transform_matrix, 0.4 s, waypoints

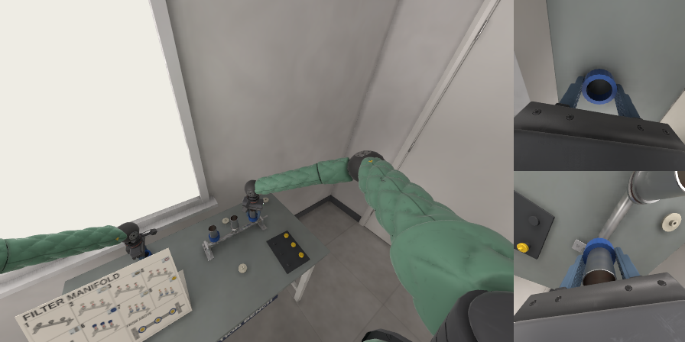R 791 -179 915, 0 0 -100, 48 88 0, 55. L 757 416 818, 0 0 -100, -98 -20 0, 55. Base. Camera 152 -22 1710, 78 -22 -59, -27 -96 0
right matrix: -0.879 0.476 -0.001 0.791 0.476 0.879 0.000 -0.179 0.001 -0.001 -1.000 0.915; gripper: 0.055
left matrix: 0.201 -0.980 0.000 0.757 -0.980 -0.201 -0.003 0.416 0.003 0.000 -1.000 0.818; gripper: 0.055
base: 0.000 0.000 0.000

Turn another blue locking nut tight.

right matrix: -0.863 0.505 -0.002 0.791 0.505 0.863 0.000 -0.179 0.002 -0.001 -1.000 0.916; gripper: 0.067
left matrix: 0.293 -0.956 0.000 0.757 -0.956 -0.293 0.000 0.413 0.000 0.000 -1.000 0.853; gripper: 0.045
